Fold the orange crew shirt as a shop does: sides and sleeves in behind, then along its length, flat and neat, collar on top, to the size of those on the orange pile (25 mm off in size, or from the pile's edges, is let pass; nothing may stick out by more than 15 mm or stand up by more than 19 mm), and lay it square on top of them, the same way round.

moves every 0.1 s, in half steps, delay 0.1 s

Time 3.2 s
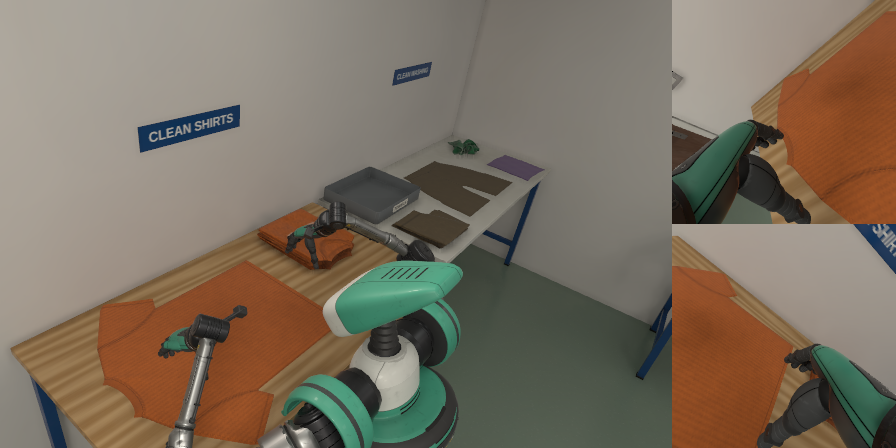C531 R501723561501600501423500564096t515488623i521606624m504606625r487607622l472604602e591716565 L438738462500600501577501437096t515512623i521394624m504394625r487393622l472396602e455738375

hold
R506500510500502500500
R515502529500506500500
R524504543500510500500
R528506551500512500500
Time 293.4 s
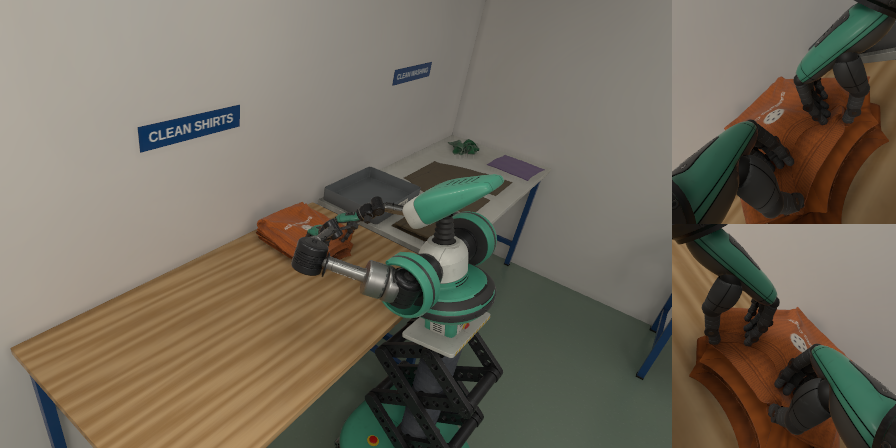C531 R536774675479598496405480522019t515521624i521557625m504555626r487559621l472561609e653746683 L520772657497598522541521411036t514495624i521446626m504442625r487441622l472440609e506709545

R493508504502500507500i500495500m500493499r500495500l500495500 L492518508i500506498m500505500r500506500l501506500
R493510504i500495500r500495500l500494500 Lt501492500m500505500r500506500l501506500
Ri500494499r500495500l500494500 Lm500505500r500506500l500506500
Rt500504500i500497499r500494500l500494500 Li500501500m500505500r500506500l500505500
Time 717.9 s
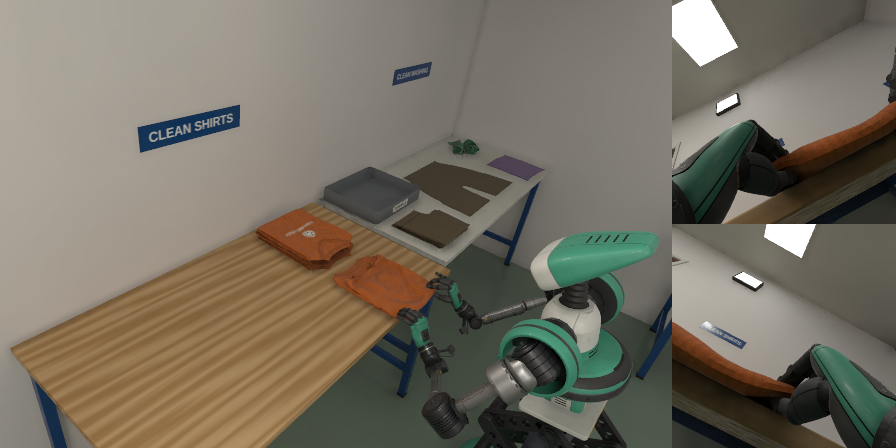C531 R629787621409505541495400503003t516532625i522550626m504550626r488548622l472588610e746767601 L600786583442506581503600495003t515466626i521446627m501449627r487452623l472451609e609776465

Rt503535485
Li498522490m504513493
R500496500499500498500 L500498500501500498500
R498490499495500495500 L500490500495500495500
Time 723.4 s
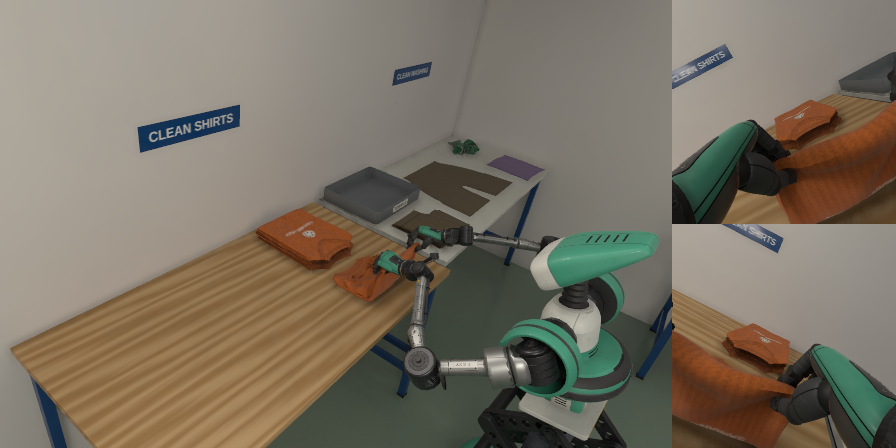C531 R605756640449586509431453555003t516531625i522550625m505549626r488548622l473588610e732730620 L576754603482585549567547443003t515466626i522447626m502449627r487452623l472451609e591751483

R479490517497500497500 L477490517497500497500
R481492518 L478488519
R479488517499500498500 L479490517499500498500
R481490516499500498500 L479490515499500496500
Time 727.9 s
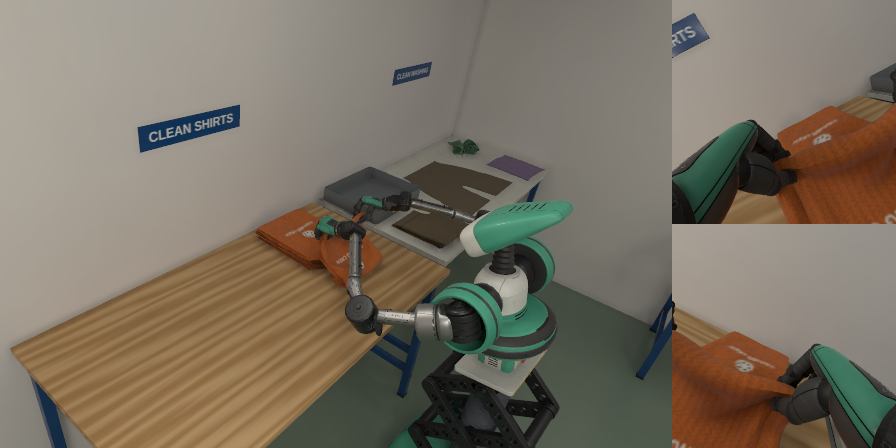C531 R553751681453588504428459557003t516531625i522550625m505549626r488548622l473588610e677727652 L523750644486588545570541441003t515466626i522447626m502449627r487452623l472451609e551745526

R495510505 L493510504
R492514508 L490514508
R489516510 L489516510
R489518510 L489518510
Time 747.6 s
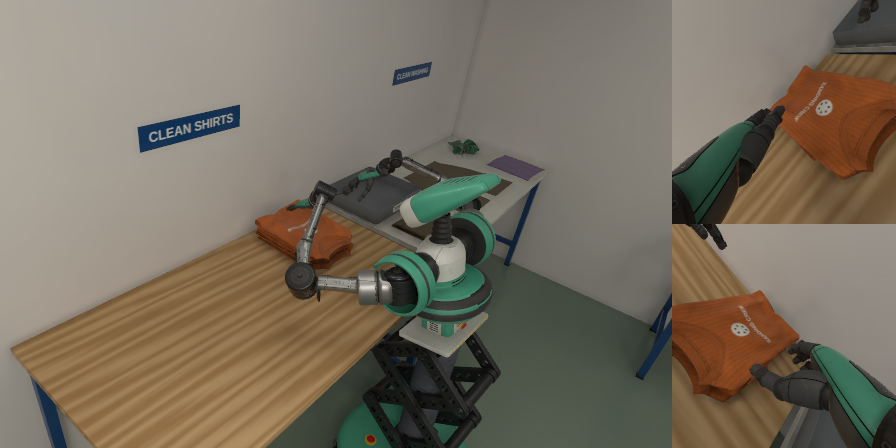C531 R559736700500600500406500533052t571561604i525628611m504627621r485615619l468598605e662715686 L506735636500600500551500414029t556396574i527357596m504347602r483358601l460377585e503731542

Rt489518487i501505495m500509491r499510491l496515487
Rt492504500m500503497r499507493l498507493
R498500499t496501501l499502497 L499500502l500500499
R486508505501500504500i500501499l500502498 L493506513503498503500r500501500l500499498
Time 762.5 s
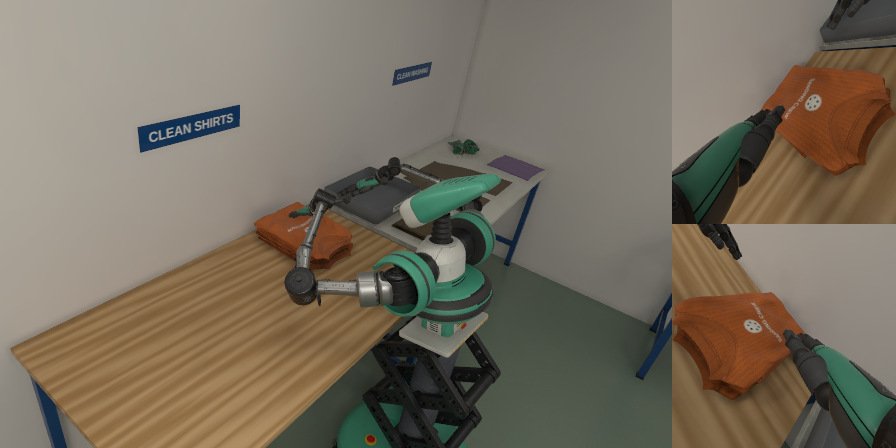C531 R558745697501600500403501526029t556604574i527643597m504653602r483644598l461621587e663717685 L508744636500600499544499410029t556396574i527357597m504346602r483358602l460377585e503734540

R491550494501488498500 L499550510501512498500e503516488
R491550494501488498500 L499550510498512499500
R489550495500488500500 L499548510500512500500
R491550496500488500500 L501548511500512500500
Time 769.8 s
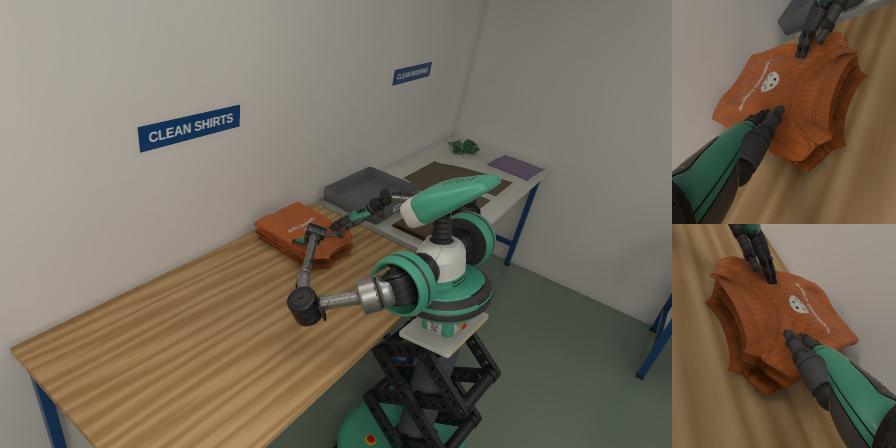C531 R556781692501600500400501504030t556604574i527643597m504655601r482645597l461622587e663727685 L510778640500600499524499403030t556396574i526356597m505346601r482355597l460377585e507748534

R505506495 L506508493
R508506494 L508506494
R508506492m503493507 L508506494
R510506492i500501500l499502498 L510506494i501502502m502506506
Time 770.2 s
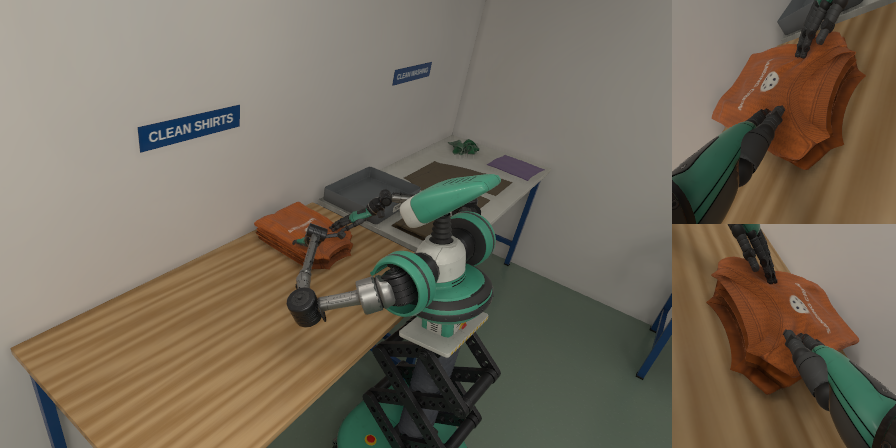C531 R556781691501600500400501504030t556604574i527643597m504655600r482645597l461622587e664727685 L510778639500600499524499403030t556396574i526356596m503345600r482355597l460377585e507748533

R508506494m503493508 L510506494
R508506494m503492508 L508506494i501502503m503507508
Rm503492509l500501499 Lm503507508
Ri500500499 Lm503508509
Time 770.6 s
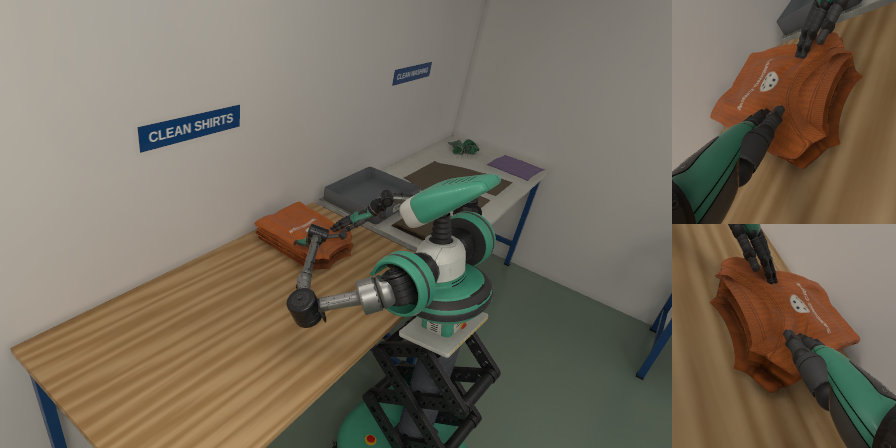C531 R557781690501600500400501504031t556604574i527644596m504655600r482645597l460624585e665727685 L511778638500600499525499403030t556396574i526356596m503345599r482355597l460377585e507748532

Rm503492509 Li502502503m504508509
Ri500499500m503491510 Lm504509509
hold
hold
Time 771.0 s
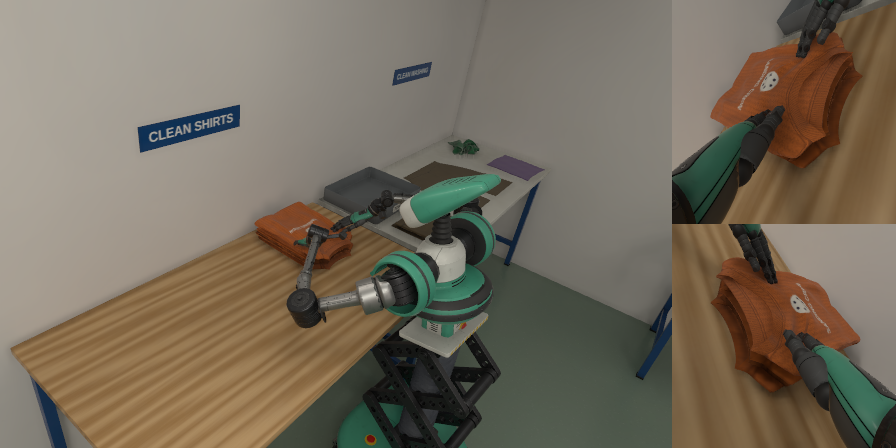C531 R558781690501600500400501504030t556604574i527644596m504654601r482645597l460624584e665727685 L511778638500600499525499403030t556396574i527356597m504346601r483355597l460377585e507748532

R502504499500500492500m504491510 L505504497490502497500i502502501m503509509
R505500497499500487500 L507500496486502496500e496488515
R505496495498498483500m504490510 L507496496485502496500
R505496495498498483500 L507496496485502496500i501502501
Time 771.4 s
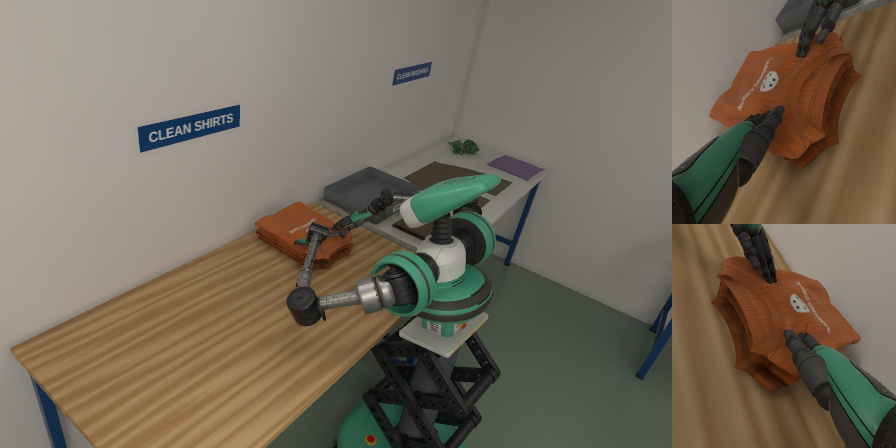C531 R558780690504600500400504505030t556604574i527643596m504654601r482645597l460624584e665727685 L512777638501600496525496403029t556396574i527358599m504346601r483355597l460377585e506748533

R505498495498498483500 L507498498485502496500i501502500
R505498495498498483500m503490509 L507498498483504495500
R505498495498498483500r500500499 L507496496483504495500i502499496
R505498495498498483500m503490510 L505498495483502495500i502498496m503508509
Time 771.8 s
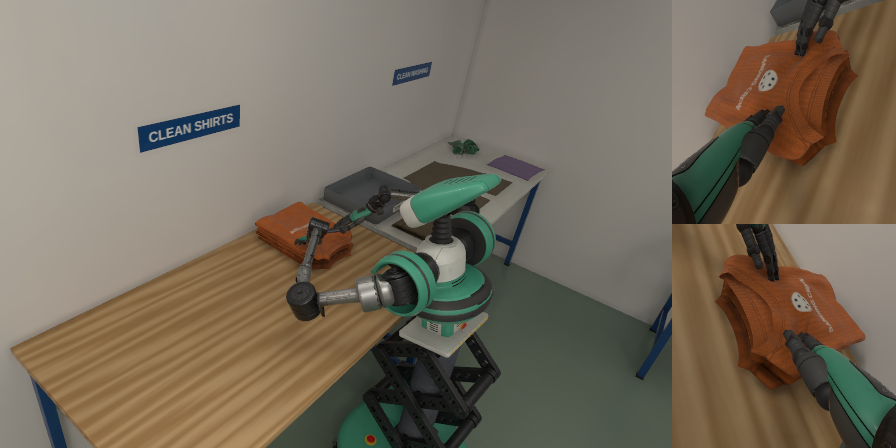C531 R559778689512599500401512504029t556604574i527643596m504654601r482644598l460624584e662726686 L513775638503599489524488404028t556396574i527359598m504347602r483355597l460377585e506746536

R505498495498498483500 L505498497485502496500i501500498
R503496495498498483500 L507496498485502496500i501501500m504509510
R503496495498498483500r500500501 L507496498483502495500i501500500
R505498495498498483500 L507496498483502494500i500499500
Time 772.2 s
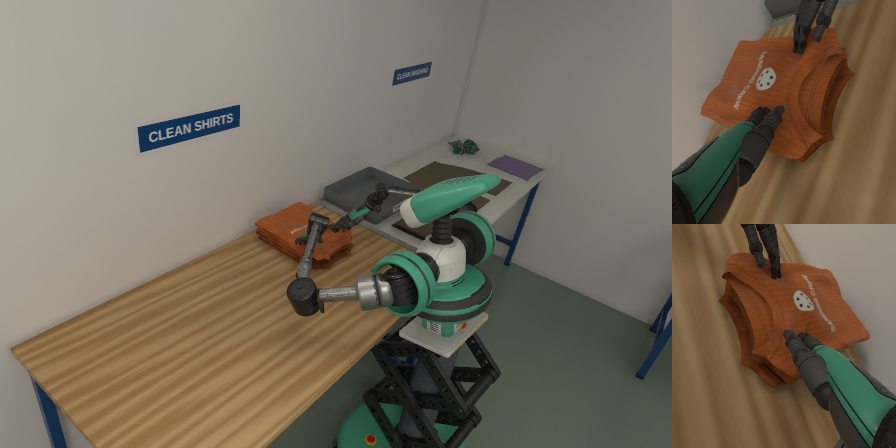C531 R559776689519598500402519504029t556604574i527643596m504654601r482645597l460624584e658725686 L513773637504598482524481405029t556396574i528358595m504346601r483355597l460377585e506744540

Rm503490510 Lm504510510
R505504497 Li499500502
Rm503489511e491492502 Li499501503
Lm504510510
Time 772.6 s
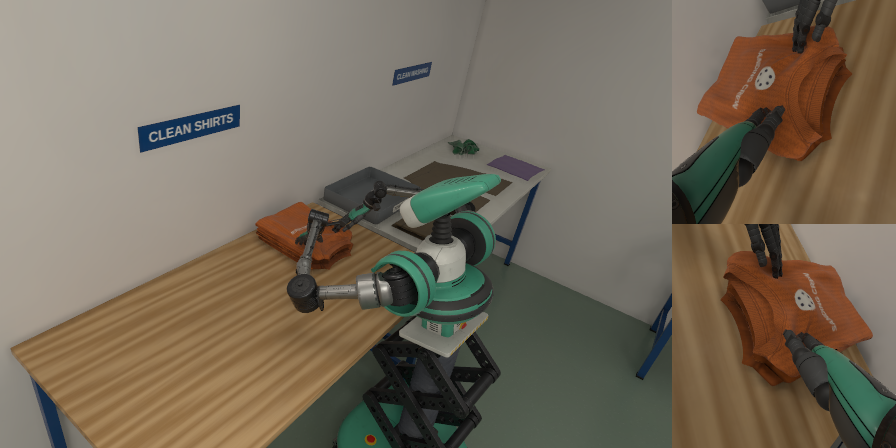C531 R560775689523597500403523504029t556604574i527643596m504654601r482645597l460624584e656724686 L513772637506597478524477406029t556396574i527357596m504346601r483355597l460377585e505743543

Li500500501m504510510
R504508499498500493500 Li500499500
hold
R505508497 Lm505510510
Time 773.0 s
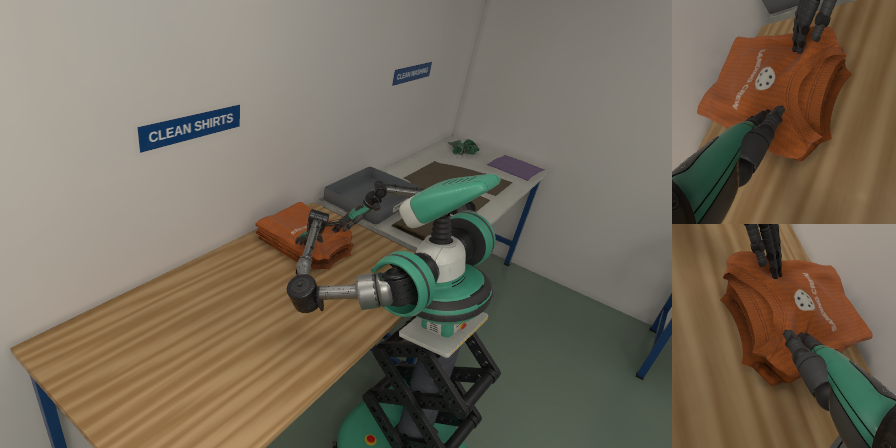C531 R559775689523597499403523505029t556604574i527643596m505653602r482645598l460624584e656723687 L514772637506597478524477406030t556396574i527356597m504346602r483355597l460377585e505743543

Li500498498
R504502499 L502500499
R504486499 L502486499i500498497m505511510
R502472499 L502472499
R502460499m501493507 L502462499i500499498
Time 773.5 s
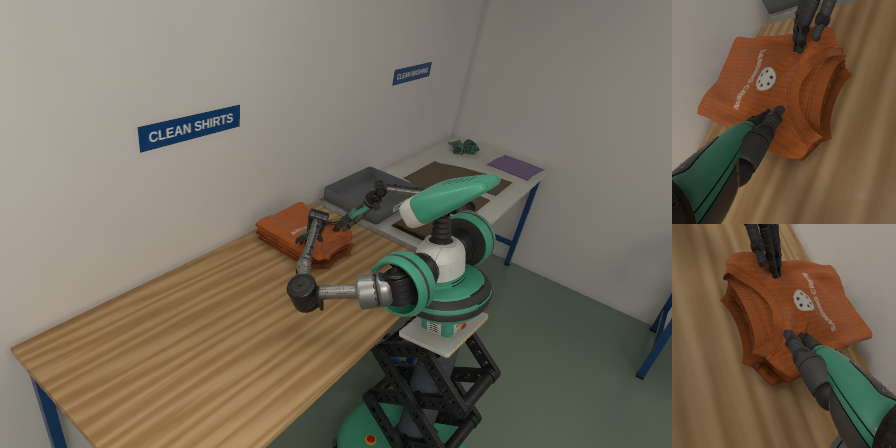C531 R560774689523597499403524505028t556604574i527643596m506651605r482645598l460624584e656723687 L514771637506597477524477406028t556396574i527356596m506349605r483355597l460377585e505743543

R502454501m500498503 L502456501m500503502
R500448500m499504496 L499450502i500499498m497496497
R497446503499502502500m498506494 L496448501502498501500i500499498m496493494
R494442507501504504500m498507492 L491446502504494501500i500499498m497493494
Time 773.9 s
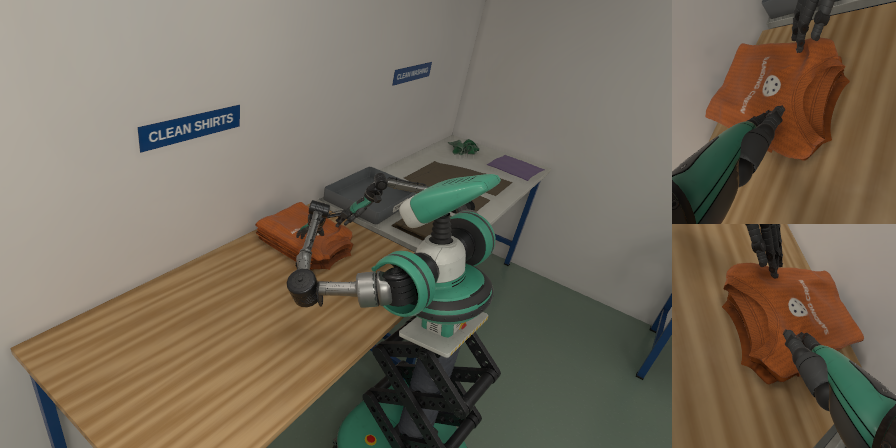C531 R560765689525597499403525504026t556604574i527643596m507646610r482645598l460624584e655720687 L514763637506597475523475406024t556396574i527357598m508356610r483355597l460377585e505739546

R493442511500508506500 L489444503506492502500m498494494
R490440516500510508500 L486442507508490502500e495472505
R491444520501512511500 L483444508509488504500e496472501
R488446524501514513500m500501499 L479448509513486505500
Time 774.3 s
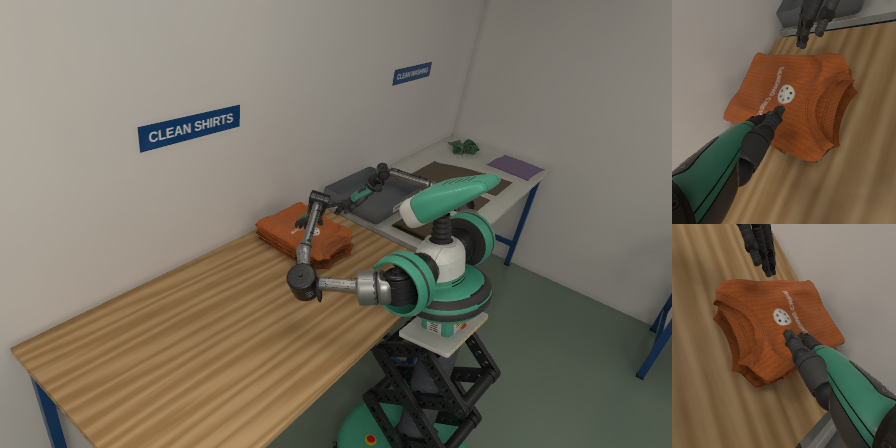C531 R558753691521598498403521509029t556604574i527643596m505653603r482645598l460624584e654717687 L512752637506598480528479406028t556396574i526359600m504347603r483355597l460377585e504735547

R487450526503516513500 L477452509513484505500
R485458527503516513500 L475460508513484505500
R485464525503516513500 L477466510513484505500
R485472525503516513500 L479472509513484505500
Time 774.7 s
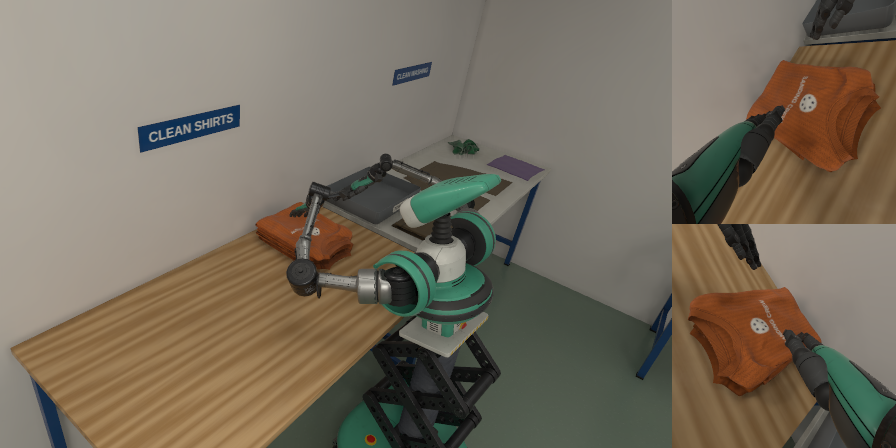C531 R555743696512599498403512520029t556604574i527643596m505654602r482645598l460624584e654715687 L507742640505599489538488408028t556396574i526359600m504347602r483355597l460377585e503731547

R486476523505516514500e504490499 L479476509513484505500
R488478522505514514500 L481480508511486507500
R491484518503512511500 L484486506509488506500
R496492509
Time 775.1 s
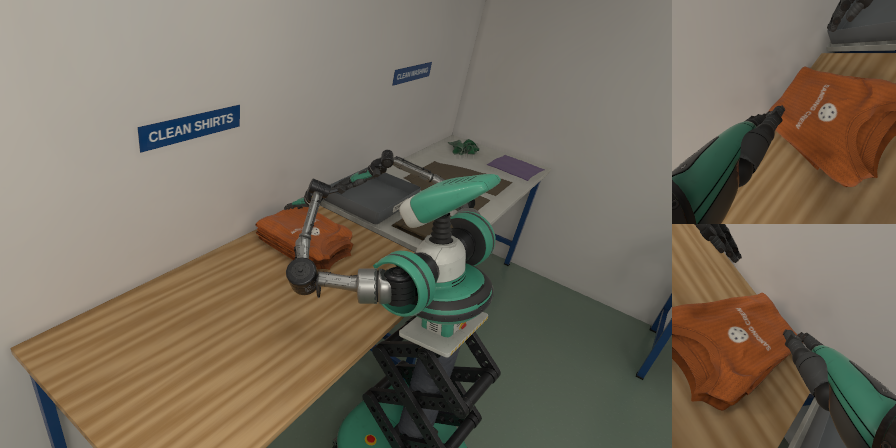C531 R552738701502600499405502530029t556604574i527643596m505654602r482645598l460624584e654713686 L503737642502600498548497413028t556396574i526359600m504347602r483355597l460377585e503730547

R498498501 L498498501
hold
hold
R490500508 L490500508
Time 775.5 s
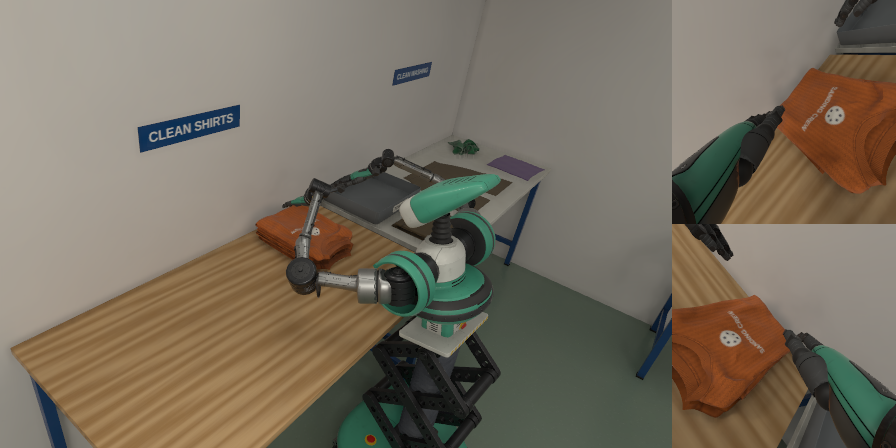C531 R551737702500600500406500533029t556604574i527643596m505654602r482645598l460624584e655713686 L502736642500600500551500414028t556396574i526359600m504347602r483355597l460377585e503729547

R479502517499502502500 L479500517502500501500
R467502524 L468502527504498499500
R461502529499502502500 L465502532
R456502534501502504500 L460502535504498501500
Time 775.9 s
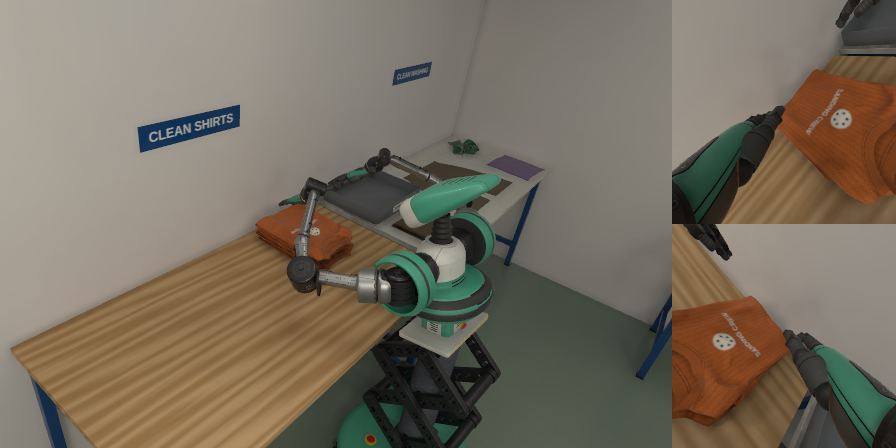C531 R546737706499600499406499534029t556604574i527643596m505654602r482645598l460624584e651713687 L497737646501600501552501414028t556396574i526359600m504347602r483355597l460377585e503729548

R453502537501502504500 L455502538504498501500
R451502537499502504500 L452502541506498502500
R451502537499502504500 L452502541
R456502534501502504500e454494492 L456502536504498501500
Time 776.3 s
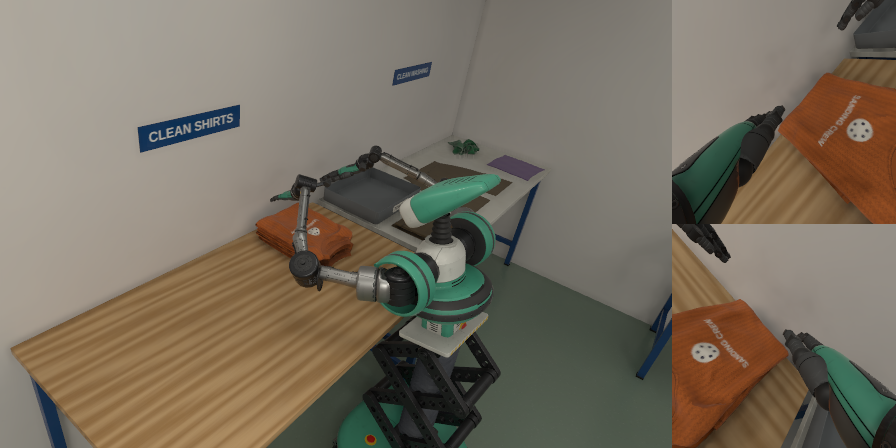C531 R536738713497600499406498535029t556604574i527643596m505654602r482645598l460624584e641714686 L488737654500600504552503415028t556396574i526359600m504347602r483355597l460377585e505728554

R461502531501502504500e459492491 L462500534504498501500
R466500526501502504500 L468500529506498502500
R472500522 L474500522504498501500
R482500512 L484500512
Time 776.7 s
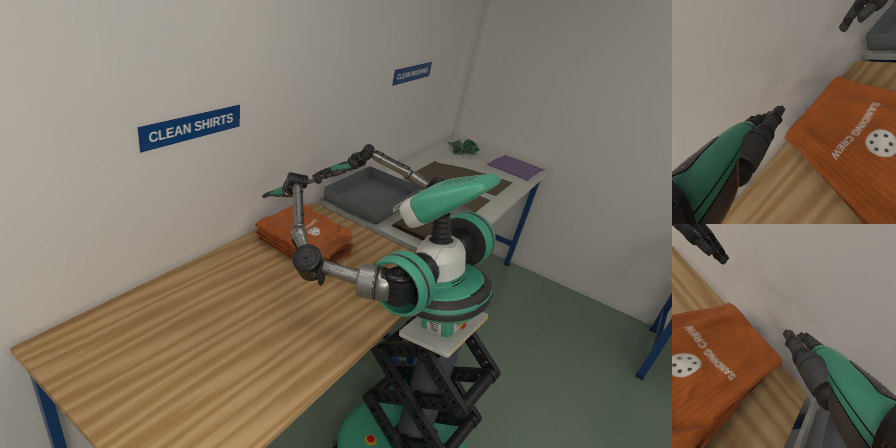C531 R528738719495600498407496536029t556604574i527643596m505654602r482645598l460624584e631712684 L480738661500600506553505415028t556396574i526359600m504347602r483355597l460377585e507726560

hold
L500500500
hold
hold
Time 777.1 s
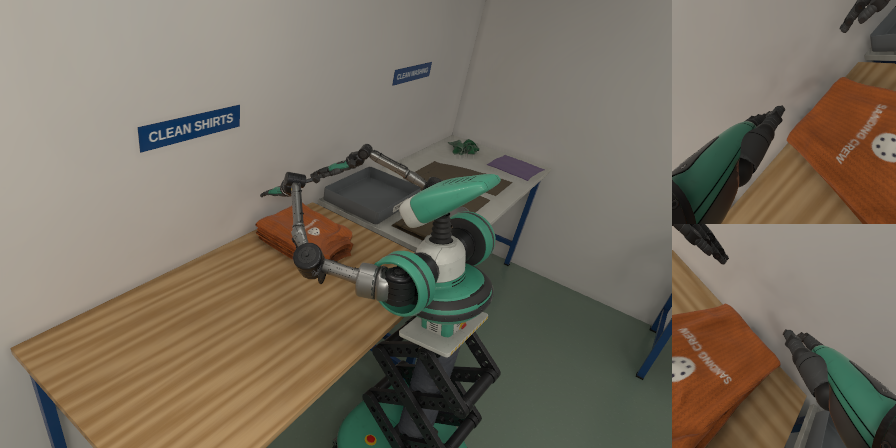C531 R527739720494600499407495536029t556604574i527643596m505654602r482645598l460624584e628712684 L479738662500600506554505416028t556396574i526359600m504347602r483355597l460377585e508726562

R508514486503504505500 L504514507503498503500
R516530469504506507500 L509530515507494506500e497516489
R523540458506506508500 L514542518509494506500
R524542457508506508500 L516540519510494509500
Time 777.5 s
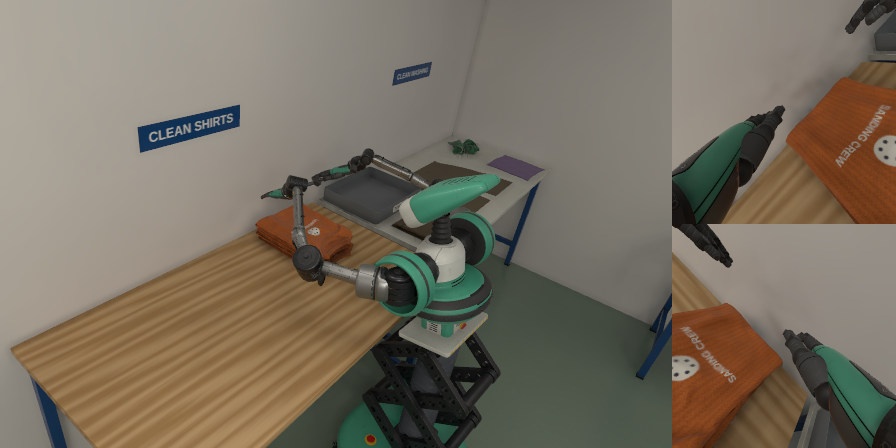C531 R529743716491600501408491538029t556604574i527643596m505654602r482645598l460624584e634714685 L480741664497600509555509417028t556396574i526359600m504347602r483355597l460377585e507727561

R522544454508508508500 L513544520510492509500
R523548452509508506500 L511546520510492509500
R523550452509508506500 L513552522508492508500
R525554451508508508500 L515554522510492509500
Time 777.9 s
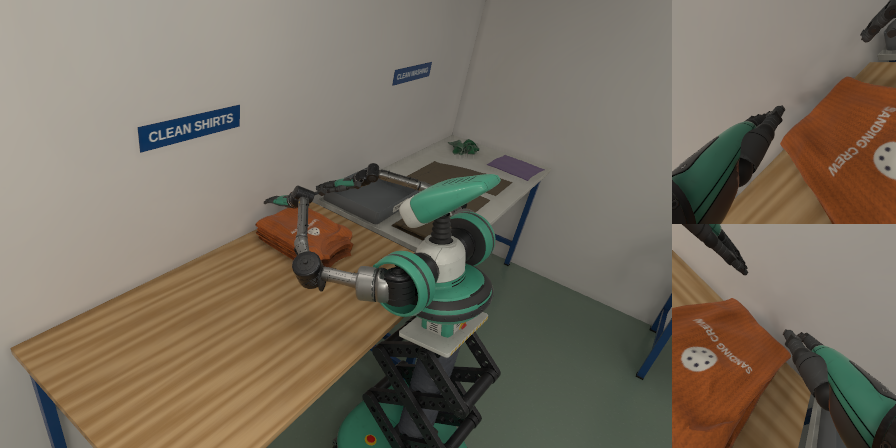C531 R533752707485599508411483542029t556604574i527643596m505654602r482645598l460624584e645719687 L482750669491598516559518421028t556396574i526359600m504347602r483355597l460377585e508733560

R526556449508508508500 L516556525510492511500
R526558449509510506500e532516498 L515556522510492511500
R523556452509508506500 L515556522510494511500
R522558454509508506500 L513556520510494509500
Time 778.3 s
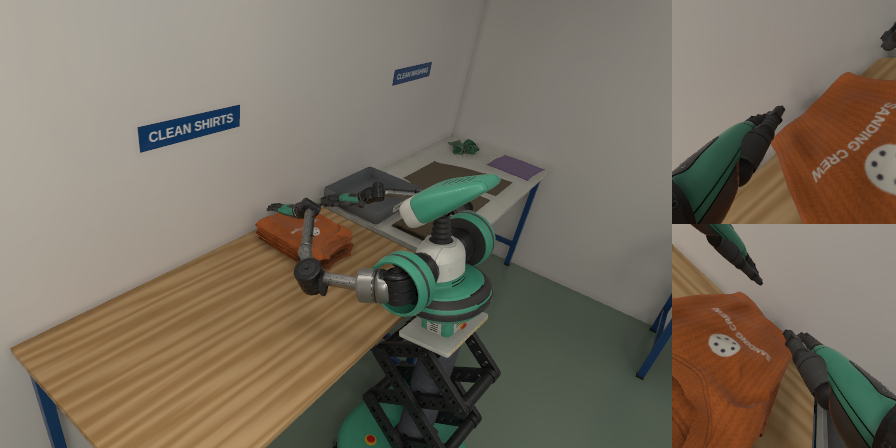C531 R538763697480597516415475546029t556604574i527643596m505654602r482645598l460624584e653723687 L485761674483596521562527426028t556396574i526359600m504347602r483355597l460377585e509740560

R521558460507506506500 L512554518508494508500
R517554467507506506500 L509552515507494506500
R512550478505504503500 L507550512505496505500e511518505
R506548483504504501500 L504546507
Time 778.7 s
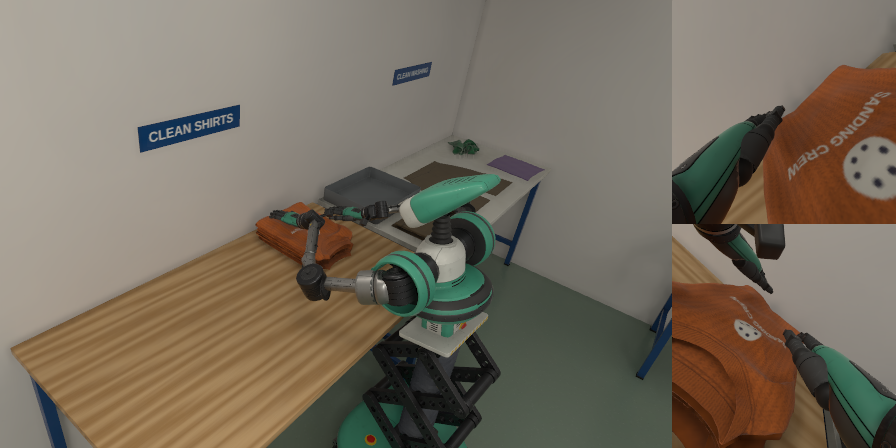C531 R542774690476595522419468549029t556604574i527643596m505654602r482645598l460624584e657728686 L487772678477594526563534430028t556396574i526359600m504347602r483355597l460377585e512746562

R503542490 L501540502501498502500
R502538494 L500538500
R502532501 L500532500
R502530501 L500526500
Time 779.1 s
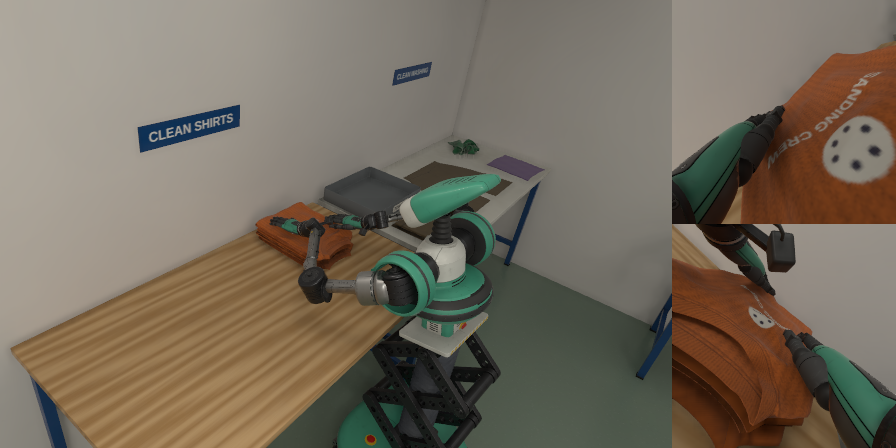C531 R543782688476594523419468549029t556604574i527643596m505654602r482645598l460624584e657732685 L487781678476593526563536431028t556396574i526359600m504347602r483355597l460377585e514749562

R500526500 L502524499
R500522500 L501522498
R500518500 L500518500
R500516500 L500514500
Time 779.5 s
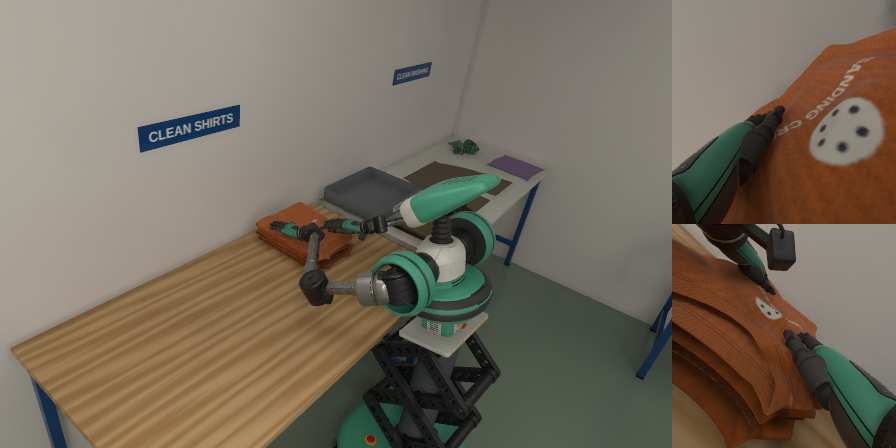C531 R543787688476594523419468549029t556604574i527643596m505654602r482645598l460624584e657734685 L487785678476593527563536431028t556396574i526359600m504346602r483355597l460377585e515751562

R500516500 L500514500
R500514500 L500514500i501497496
R500512500i500500501 Li501497496
Rm499498502 Li501497495m501502502
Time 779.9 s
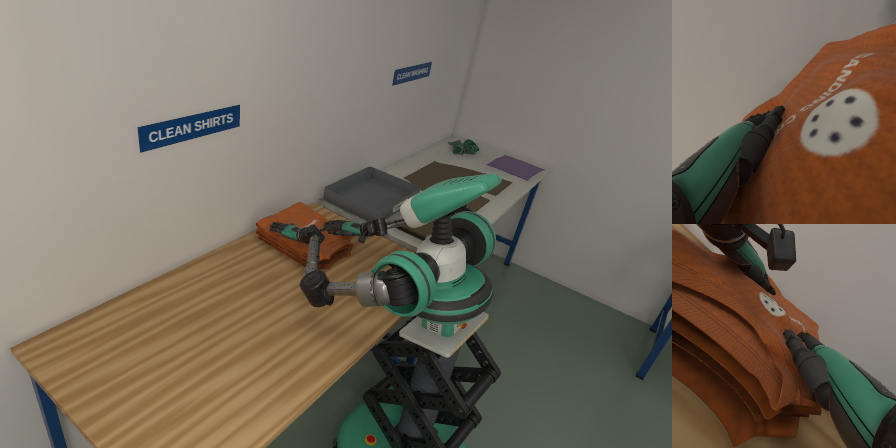C531 R543789688475594524419466549031t556604574i526644595m505655600r482646596l460624584e656735685 L487787679475593527563537432029t556396574i526358599m504345600r483355597l460377585e516752562

Ri500498503m499497503 Li501497495m501503503
hold
Ri501498503m500497504r501498502 Li501497495m501503504
Ri501498503m500497504r501498503 Li501497494r499501502
Ri501497503r501498503 Li501496493m501504505
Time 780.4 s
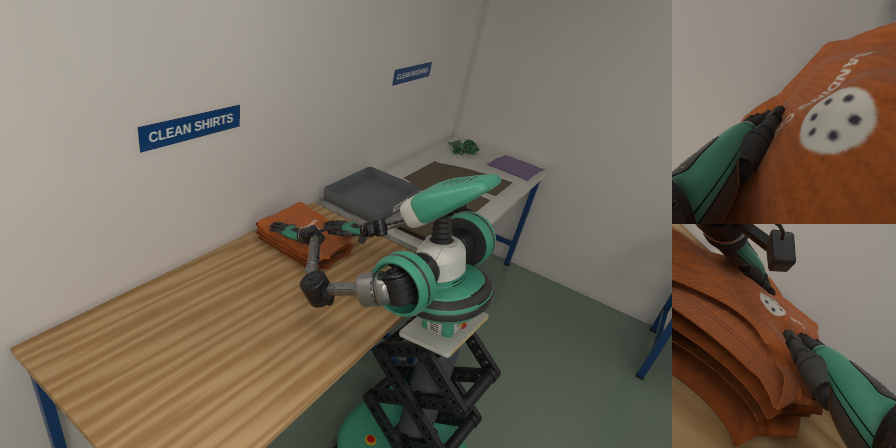C531 R543789688475594524420466549031t556604574i526645596m504655600r482646596l460624584e656736685 L487787679475593527563537432030t556396574i527356597m504345600r483354597l460377585e516753562

R501506502m500496505 L499506498i501496491r500502502
Lt499500501i500498497r500501500
R505508505r500498501 L497506495i500502502m501505505r500501500
R507508506 L497506495i499503505r499502501
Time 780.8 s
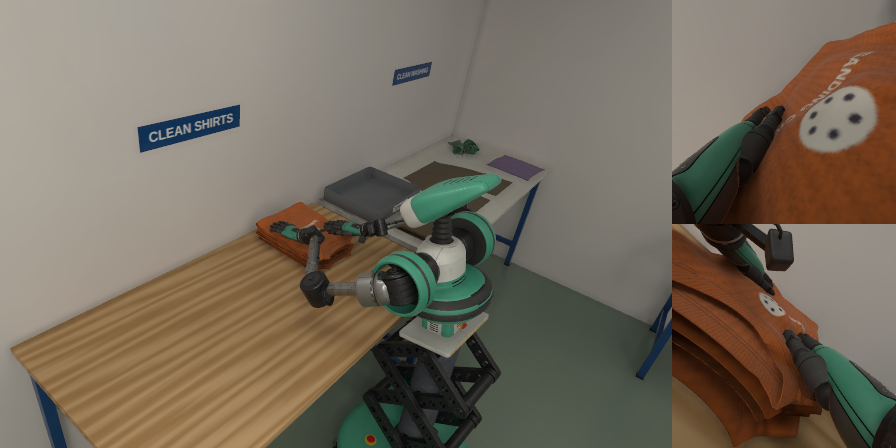C531 R543789688474594524420466549030t556604574i527644596m505654601r483645597l460624584e657736685 L487787678475593528563537432032t556396574i527353591m504345600r483355597l460377585e516753561

R506508508m499496504r500498501 L498506493t501501500i499503505r499502502
R506506508r500498502e501490502 L498506493m500505506
R506506508i498497503 Lt500501500r500502502
Lt499500500i500499499
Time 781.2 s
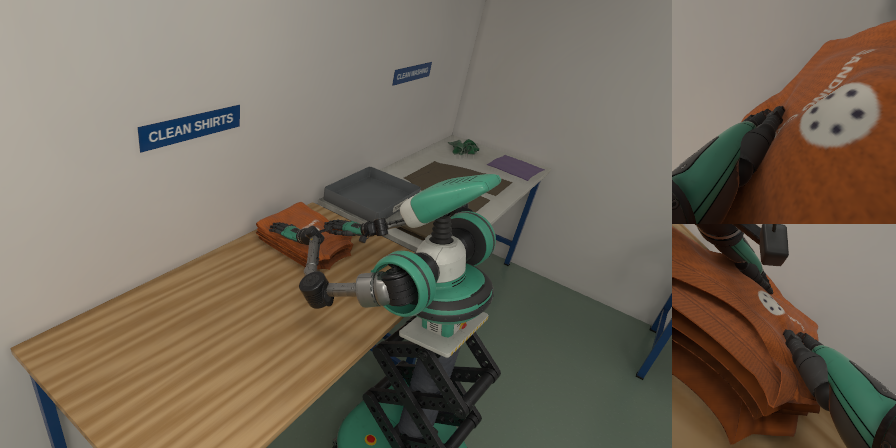C531 R543789689474594524419466548030t556604574i528644596m505654601r483645597l460624584e657735685 L487787677475593527563537431031t556397575i527356596m506346600r482355597l460377585e515753560

Rm498496504 Lt500499500m498506507
Lt499499500r499501503
Ri498498503m497496504 Lt500499500m498506507r499502503
R503506503 L497504497r499502502
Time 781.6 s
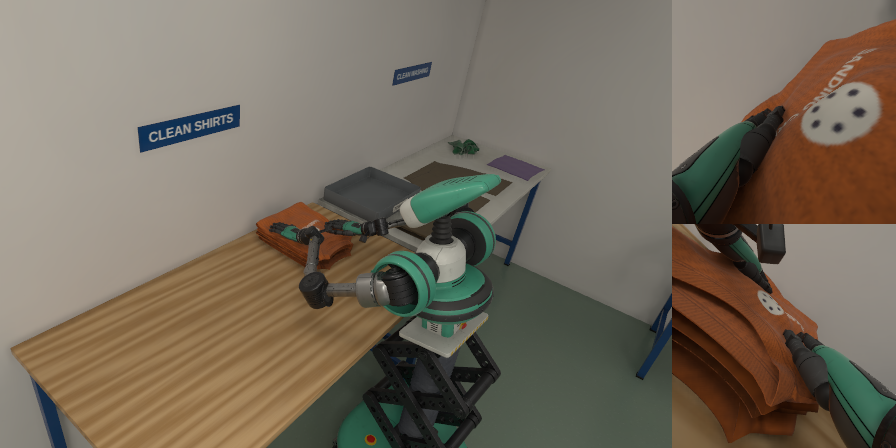C531 R543789689474594524419466548029t556604574i528643596m505653602r483644598l460624584e658734685 L487787677475593528562537431031t556396574i527355595m506346601r482355597l460377585e515753560

R503492503 L497492497m498507507
R503474503r499500501 L498478499
R501458502i498497503r499500501 L498464499m497506505e491480502
R500448500i499499501m499499502r500501500 L498456499m498503503r500499499e489476501
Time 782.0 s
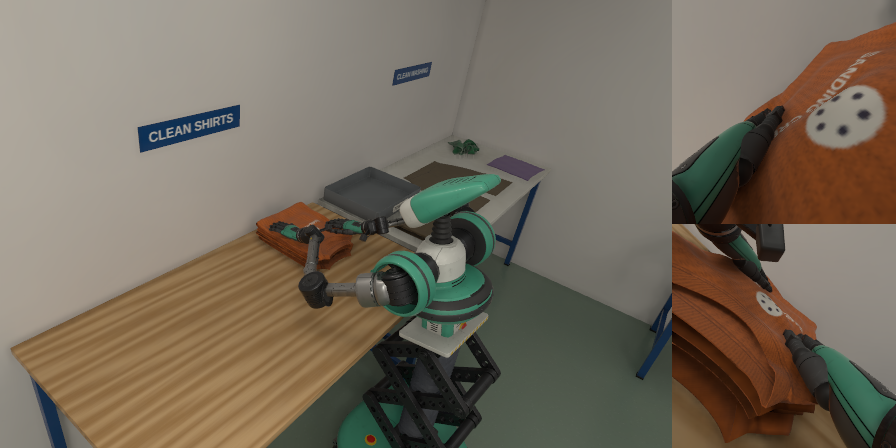C531 R544787690475594523419467548028t556604574i526642598m503651604r483644598l460624584e658734685 L487785677475593527563537431029t555396574i527355595m505349605r482357599l460377585e515752560

R500446500i501502498m501502499r500500499 L499450498m499500500
R499446502m502503497 L501450498m501496496
R498444506498498499500r500502497 L501446498499502498500m501495495r501499499
R493440511496498499500r500503497 L499444498m501496496
